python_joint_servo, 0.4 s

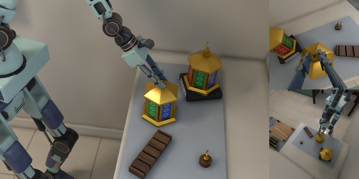R joints -50 30 -27 124 2 -9 19, 557 207 195, 62 10 -77, 16 -99 0, 25. Torso joints 400. Base. Camera 836 -681 1073, -28 65 -71, 92 40 0
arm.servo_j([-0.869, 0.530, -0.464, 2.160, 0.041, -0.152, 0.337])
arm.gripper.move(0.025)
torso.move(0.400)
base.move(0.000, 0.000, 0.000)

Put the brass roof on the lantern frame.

arm.servo_j([-0.864, 0.540, -0.458, 2.160, 0.042, -0.162, 0.339])
arm.gripper.move(0.017)
